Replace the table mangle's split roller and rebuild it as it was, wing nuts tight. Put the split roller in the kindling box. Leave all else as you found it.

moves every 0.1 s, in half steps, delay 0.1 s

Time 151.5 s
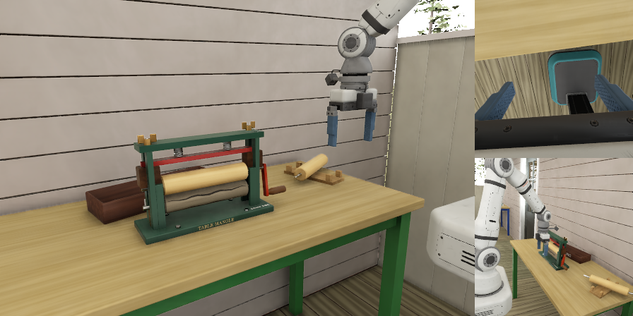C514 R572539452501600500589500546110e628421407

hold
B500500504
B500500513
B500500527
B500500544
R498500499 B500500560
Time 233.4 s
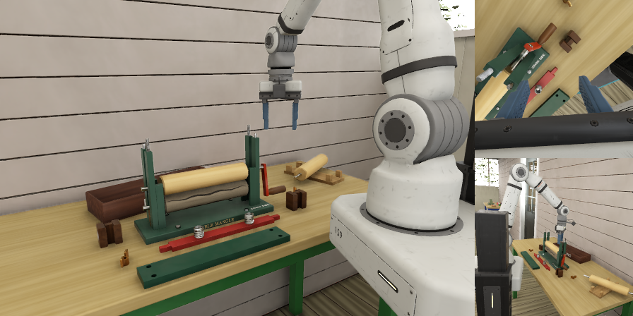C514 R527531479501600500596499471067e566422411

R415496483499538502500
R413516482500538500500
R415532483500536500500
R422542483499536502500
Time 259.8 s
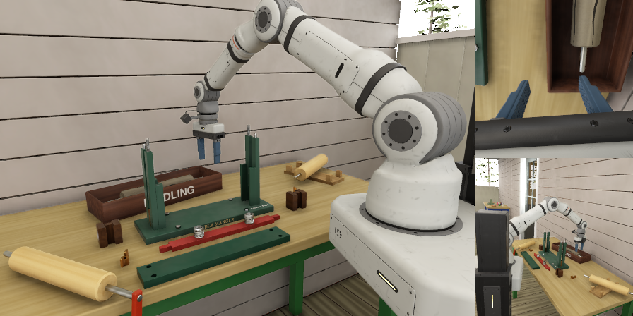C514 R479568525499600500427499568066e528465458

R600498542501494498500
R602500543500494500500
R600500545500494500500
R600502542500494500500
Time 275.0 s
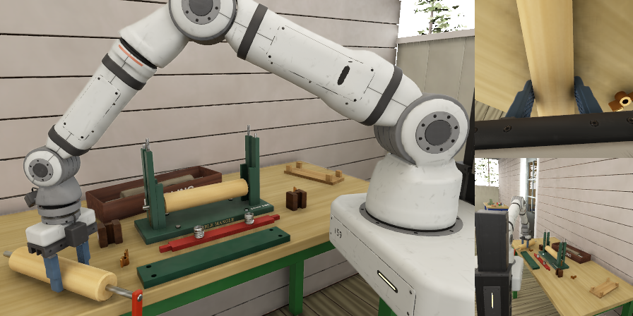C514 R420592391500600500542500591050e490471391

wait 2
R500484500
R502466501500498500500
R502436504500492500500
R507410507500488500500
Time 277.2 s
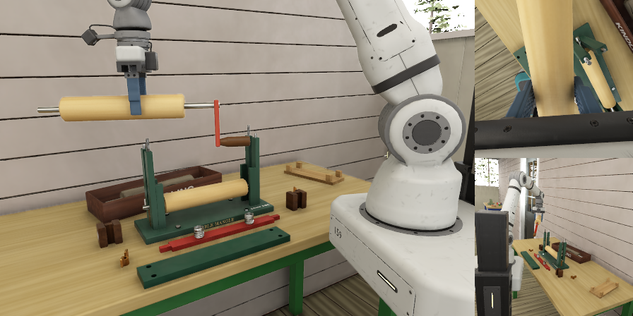C514 R451513429500600500491500600050e536429402

R560448575500482500500
R561456578500482500500
R565468581500484500500
R567480582502484501500
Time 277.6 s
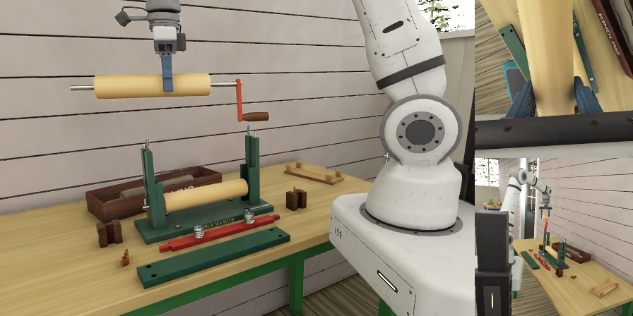C514 R464504445500600500478500597050e545425405

R565502581502484501500
R562524579501484498500
R555552569501484498500
R544574557500482500500
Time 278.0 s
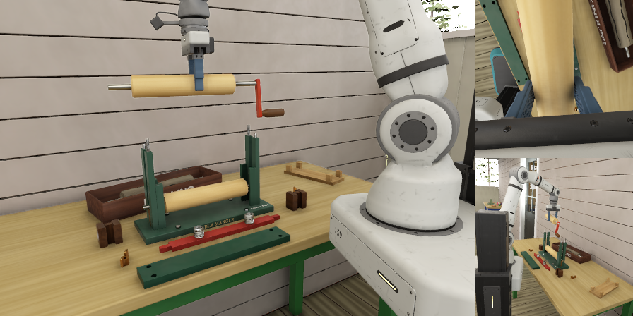C514 R478506462500600500466500594050e551424408

R532588539500482500500
R519596525500484500500
R510598514502486501500
R505590506502488501500
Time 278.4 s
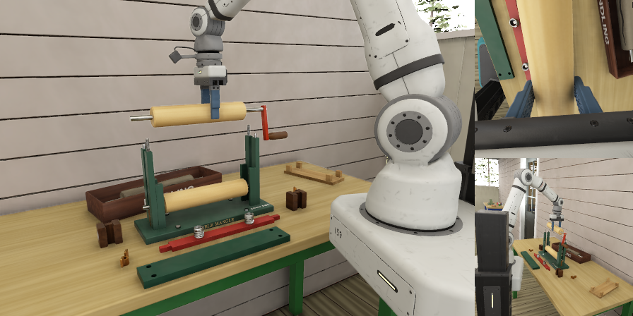C514 R484526470500600500454500589050e549426414

R502564501
R500540500500498500500
R501516498
hold
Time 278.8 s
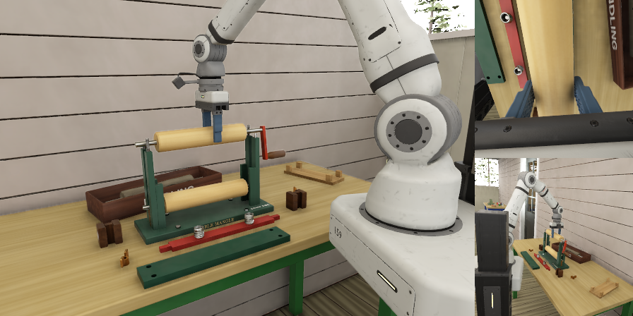C514 R485540471500600500450500587050e544429419

hold
hold
hold
R502500501
R502508504
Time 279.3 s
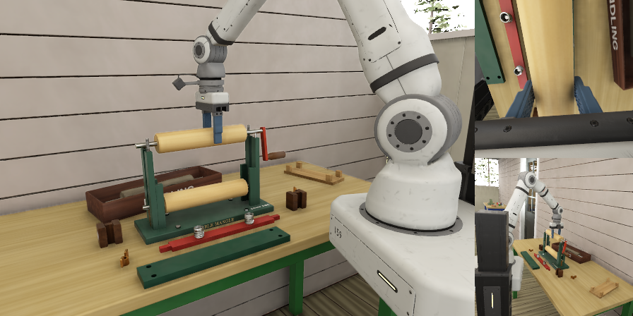C514 R485540470500600501450499587050e544429419

R501522503
R500534500
R501548498
R500560500
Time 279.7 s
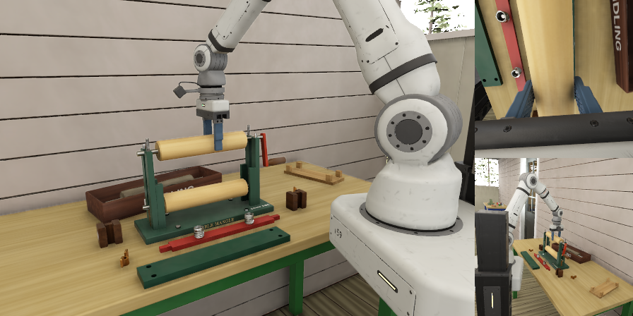C514 R485546471500600501450499587050e542431421

R500564500
R500562500
R502558501
R500552500
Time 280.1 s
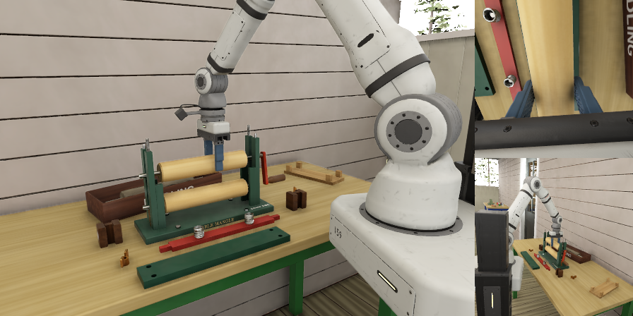C514 R485562471500600500450500587051e535436427

R500536500
R500520500
R500506500
hold
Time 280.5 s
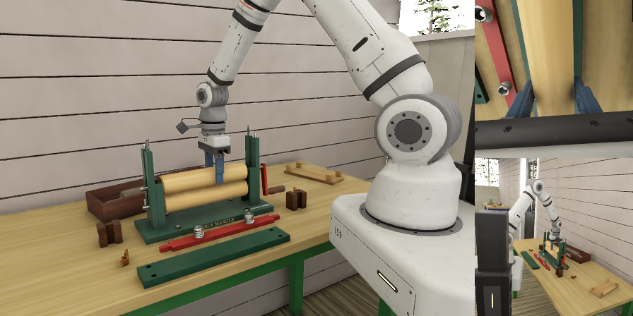C514 R485567471499600500450499587051e532439430

hold
R500504500500500500516
hold
hold
hold
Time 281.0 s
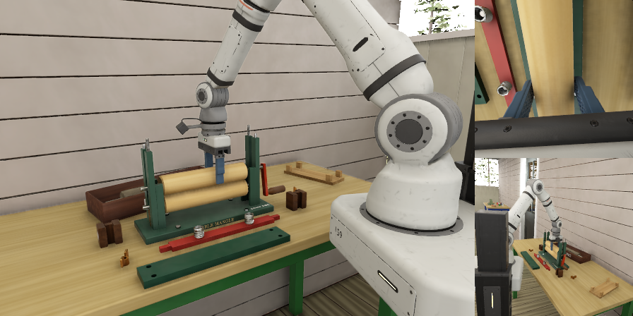C514 R485568471500600500450500587063e532439430

hold
hold
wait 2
R500484500
R500464500500502500500
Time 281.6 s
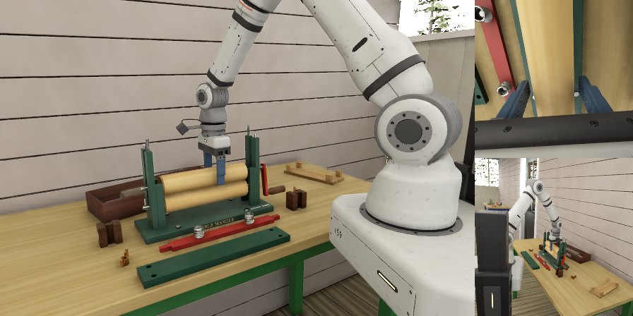C514 R485568471499600500450500587066e532439430

R502438501500512500500
R504420501500522500500
R507408500500532500500
R512404501498536499500
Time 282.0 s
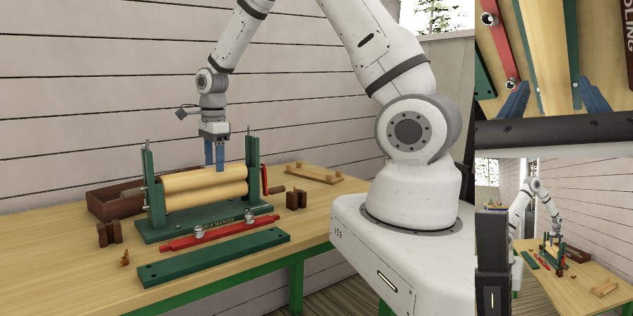C514 R485556471499600500457499590066e538434425

R519404504498538499500
R530408506500538500500
R546416510500538500500
R561430513500538500500
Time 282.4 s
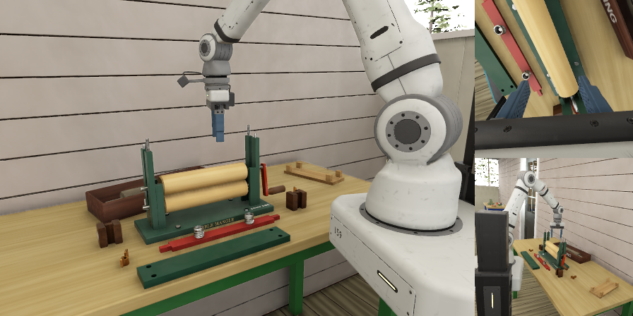C514 R489536472500600500484499599066e548427418

R576458516498538499500
R587484518498538499500
R591514519500538500500
R588534519501538498500
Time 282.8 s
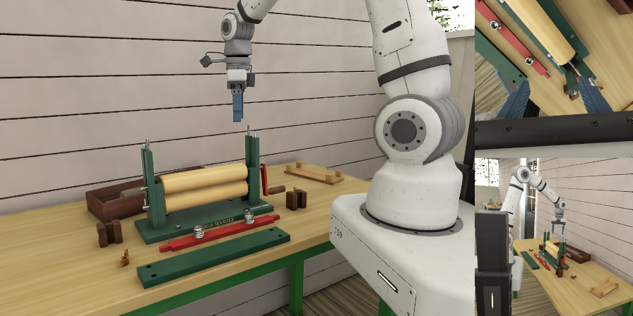C514 R505526475500600500512500599066e559423412

R582548518501538498500
R575558518500538500500
R570564514500540500500
R566570514499540497500
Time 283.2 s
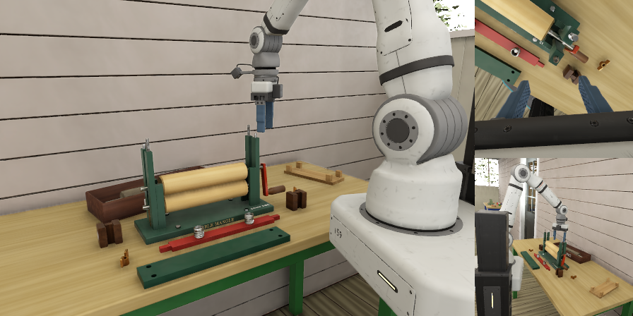C514 R523535479499600500540500592066e563422414

R561576513499538497500
R557580512500538500500
R551582511500538500500
R544584511501538498500
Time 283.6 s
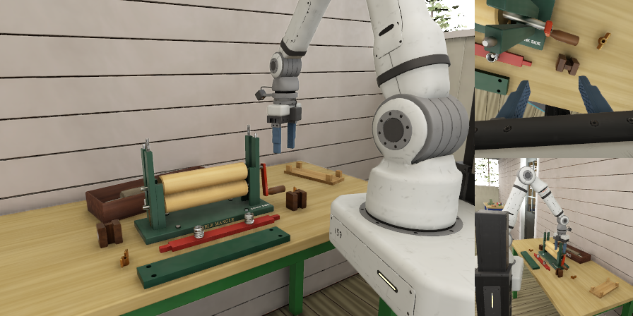C514 R538554481500600500567500574066e563426426

R533586508501536498500
R525584505500534500500
R515564503500526500500
R506540502500518500500
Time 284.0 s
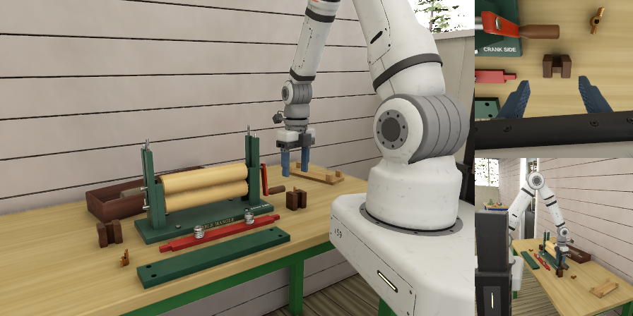C514 R544572483500600499584500554066e560433439

R503518499
hold
R500500500
hold
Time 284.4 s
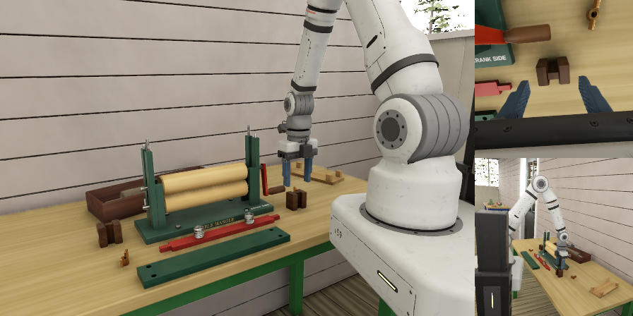C514 R545575483500600500587500549066e560434441

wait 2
R500508500
R500516500
R500530500500498500500
R500538500
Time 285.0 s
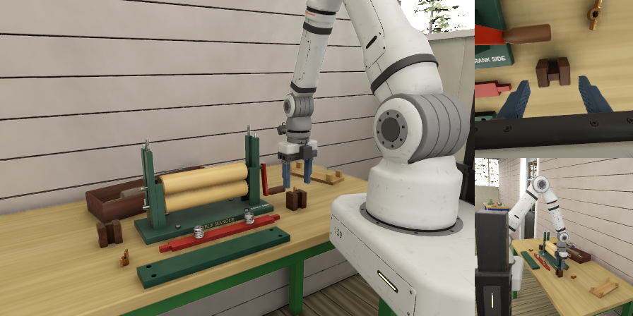C514 R545578483500600500587500550066e559436444

R500532500
R500522500
hold
hold
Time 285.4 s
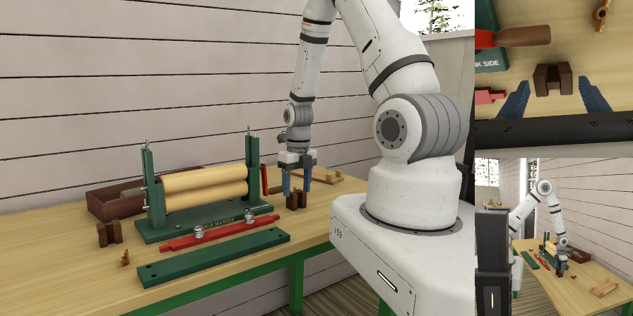C514 R545584483500600500586500550066e558439448

hold
R500500500500500500475
hold
hold
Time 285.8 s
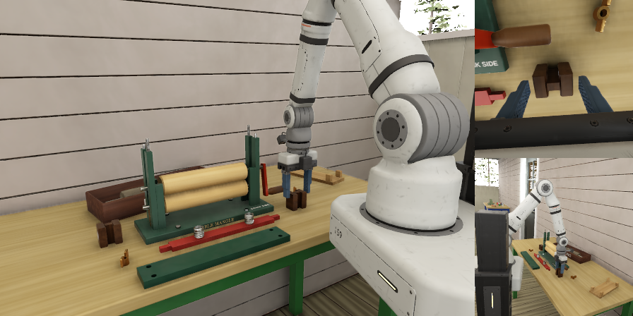C514 R545584483500600500586500550063e557440448

hold
hold
hold
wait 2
R500486500
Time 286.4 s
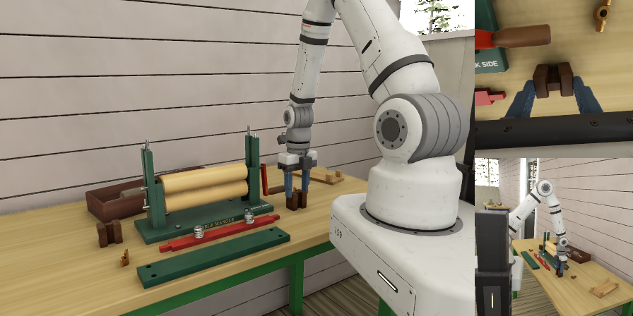C514 R545584483500600500586500550051e557440448

R498468499
R493442500
R488420499
R480404501
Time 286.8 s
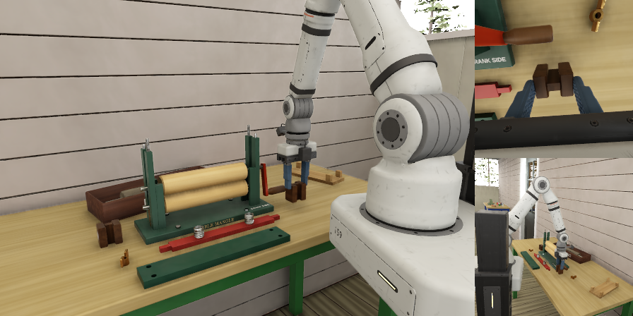C514 R544575483500600500586500550051e559436443

R474398502
R471396504500500500500
R467398502
R464400502
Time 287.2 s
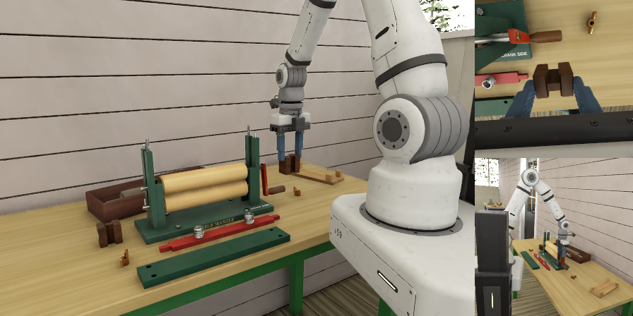C514 R538553484500600500587500550051e563427427

R462400503
R461402504
R459402503
R453404504
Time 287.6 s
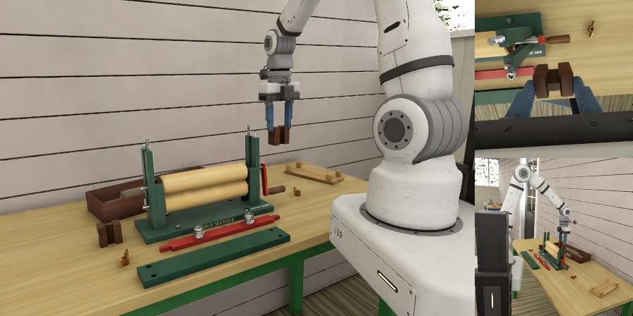C514 R530532484501600500587499550051e565423415

R451408505
R448420505
R446436504
R452478503
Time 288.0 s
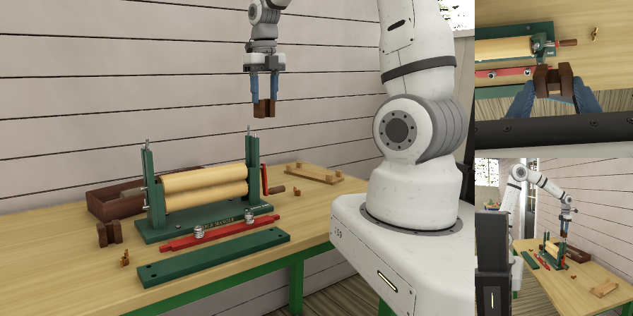C514 R519514485501600500587499550051e565422411

R461522504
R475560505
R489578502
R498566499
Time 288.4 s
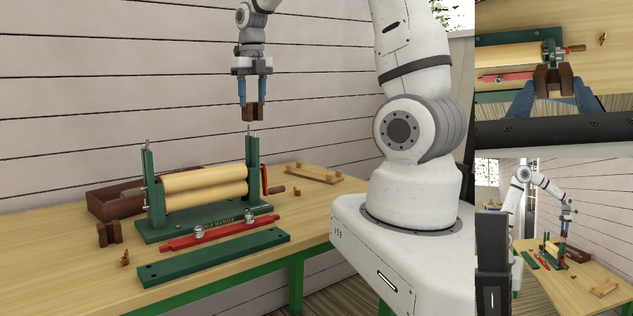C514 R512522486501600500587499550051e560424416

R500542500
R500518500
R500506500
hold
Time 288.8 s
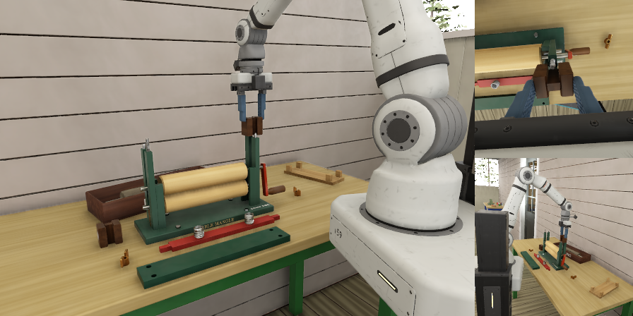C514 R512528486500600500587500550051e559425418

hold
R500504500500504500500
R500508500
R500512500
R500512500
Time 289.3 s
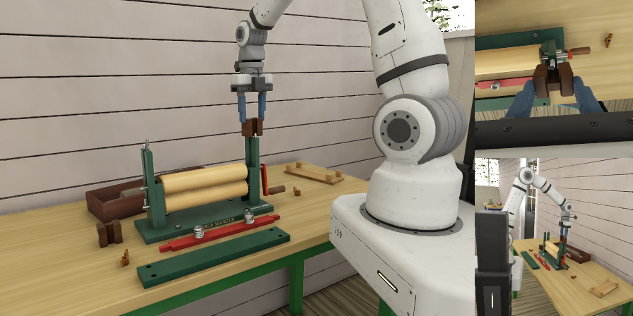C514 R512529486500600500587500549051e558425419

R500508500
hold
hold
R500510500
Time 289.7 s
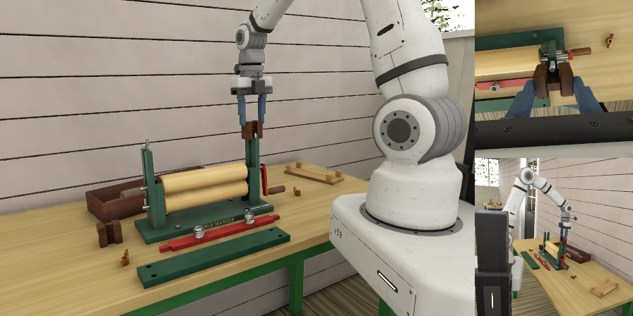C514 R512531486500600500587500549051e558425419

R500522500
R500538500
R500548500
R500554500
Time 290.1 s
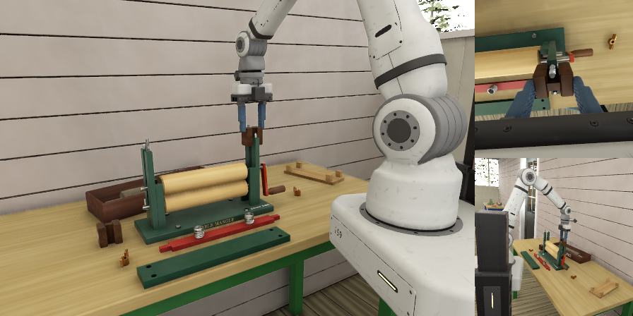C514 R512537486501600500587500549051e557426421

R500556500
R500554500
R500548500
R500536500
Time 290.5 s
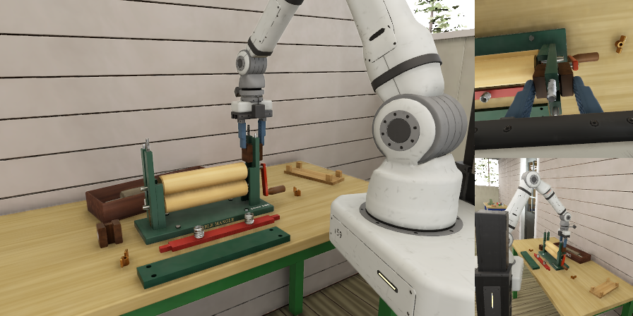C514 R512550486501600500587500549051e552430428

R500522500
R500510500
hold
hold
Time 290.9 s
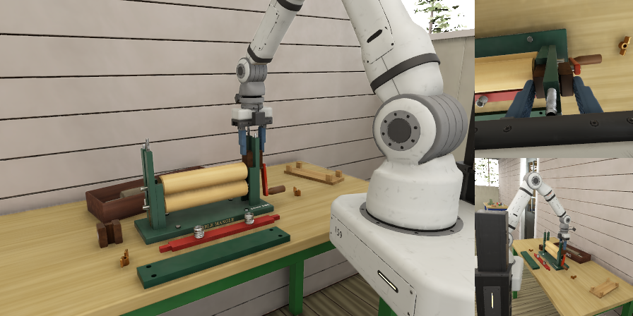C514 R512552486500600500587500549051e551430429

R500504500500502500516
hold
R500504500500500500500
hold
hold
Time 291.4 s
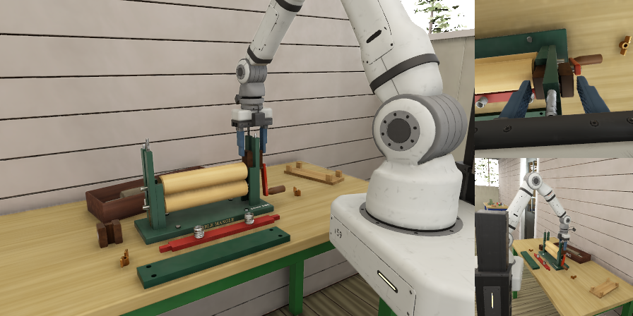C514 R512553486500600500588500548067e551431429

hold
hold
hold
R500486500
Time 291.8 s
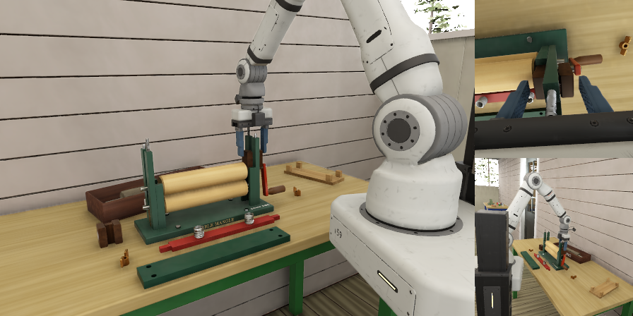C514 R512553486500600500588500548067e551431429

R500468500
R497440498
R493416495
R484402489
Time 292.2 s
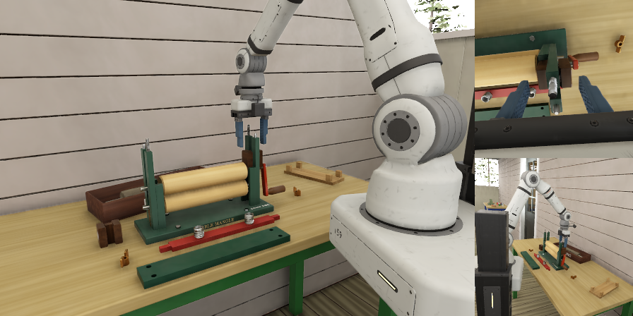C514 R512544486500600500588500548067e553429426

R472400484
R460404477
R450410470
R438420463
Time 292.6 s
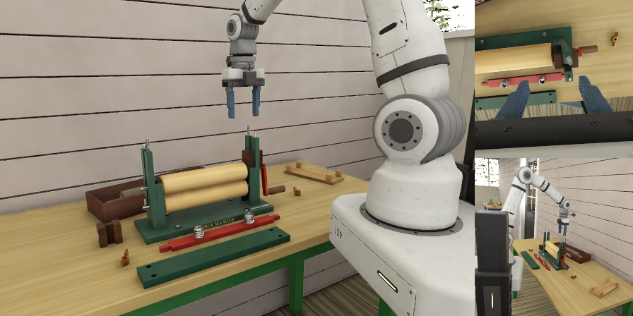C514 R505523482500600501588499548067e557424416

R430430457
R422442454
R416452452
R413464450499498502500
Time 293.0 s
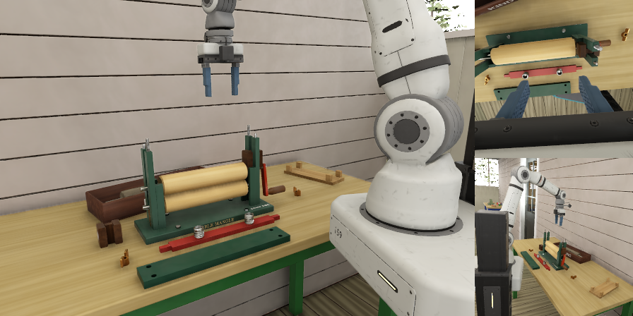C514 R489508473501600501588499548067e556423411

R410476448
R409488445
R406498445
R406512445
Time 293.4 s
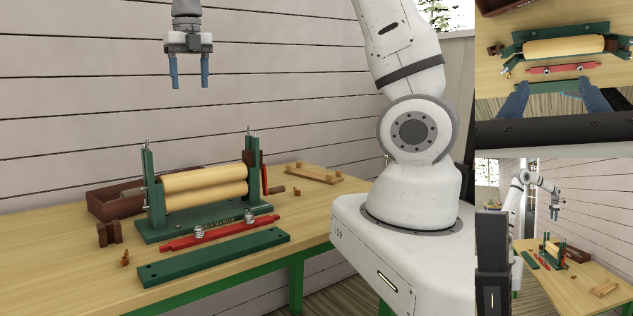C514 R467504460500600501587499549067e545427411

R408522447
R411534449
R416546452
R421558456
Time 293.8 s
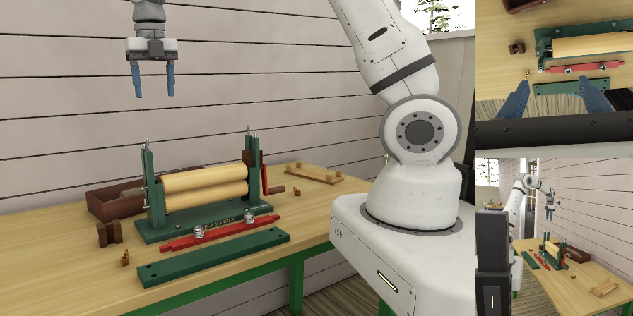C514 R450509450501600501587499549067e535431411

R427566457
R435576460
R441584466
R449590472
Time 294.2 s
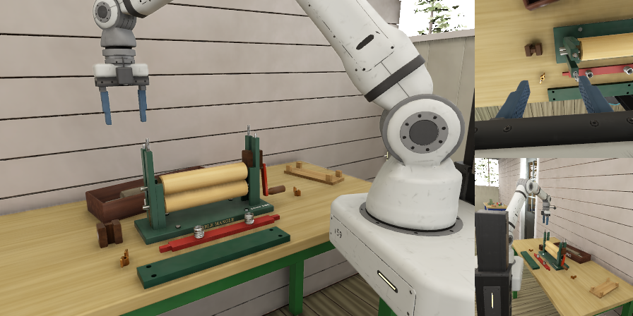C514 R435525442501600501587499549067e521439411

R457594475
R464598478
R471602482
R477604487
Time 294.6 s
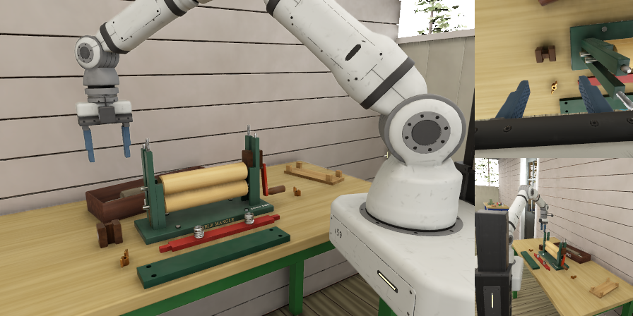C514 R426545436500600501587499549067e510449411

R482604490
R487600494
R493590495
R497568498
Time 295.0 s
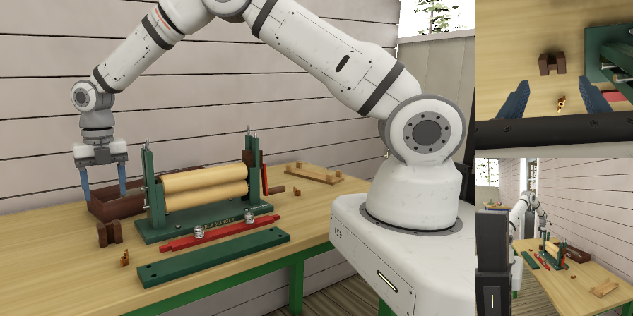C514 R423570434500600500587499549067e499461412

R498544499
R500522500
hold
hold
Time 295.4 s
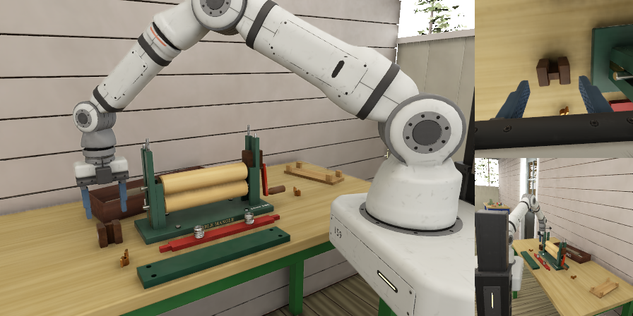C514 R423576434500600501587500549067e497464413

hold
hold
R500506500498498499500
R500516500
R499530502
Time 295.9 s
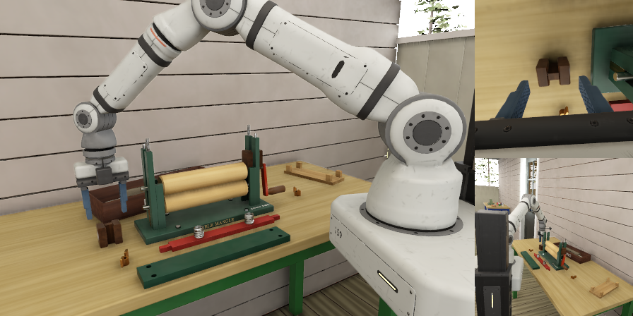C514 R423578434501600500587500550067e496466413

R499536502
R500532500
R500522500
hold
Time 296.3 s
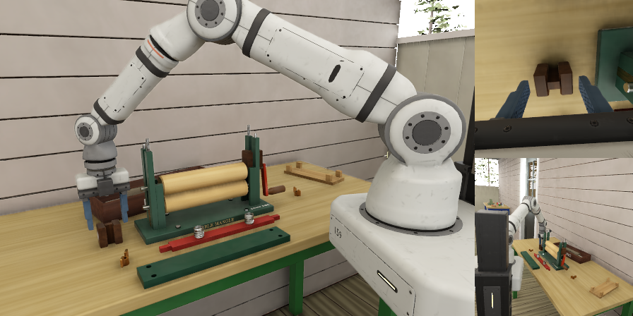C514 R423584434501600500587500550067e494469414

R500504500
R500500500500500500474
hold
hold
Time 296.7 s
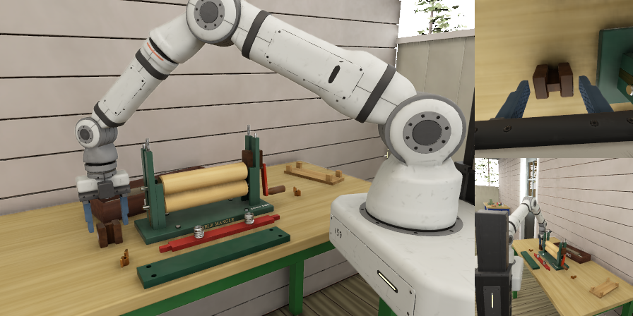C514 R423585434501600500587500550067e494470414

hold
hold
hold
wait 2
R500486500
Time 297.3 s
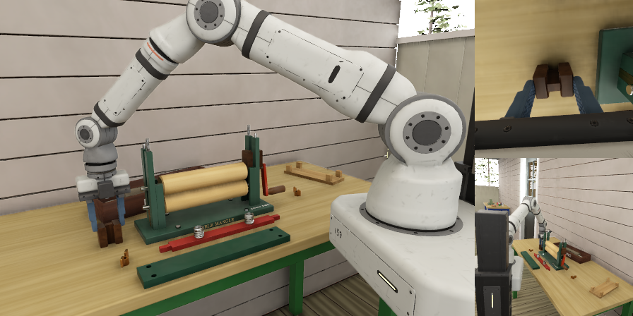C514 R423585434501600500587500550051e494469414

R500468500
R504438501
R508416503
R513400506
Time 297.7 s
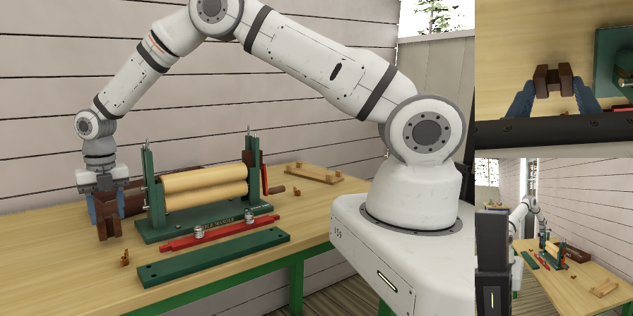C514 R423575435500600500587500550051e498463413

R516396509
R519394511
R523394513
R525396517
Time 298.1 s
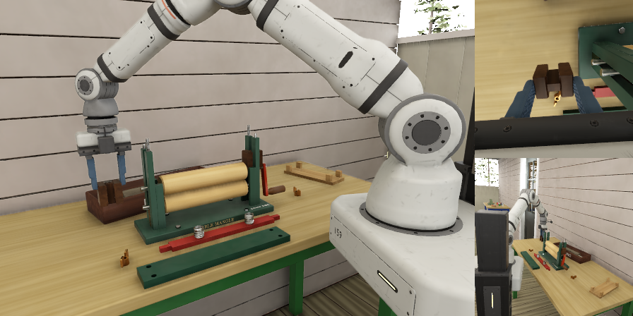C514 R426553436500600500587500550051e507451412

R525396517
R528398516
R532398517
R535400519
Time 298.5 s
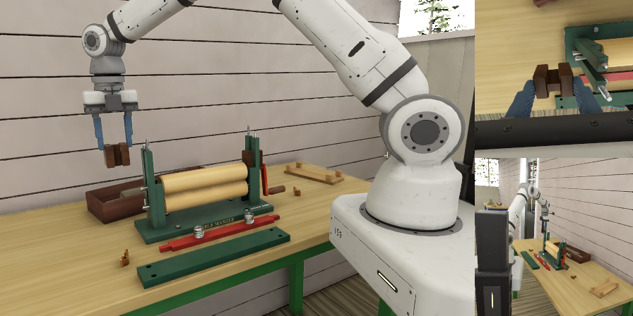C514 R432531440500600500587500550051e517442411

R537404523
R540420523
R542440524
R536484522
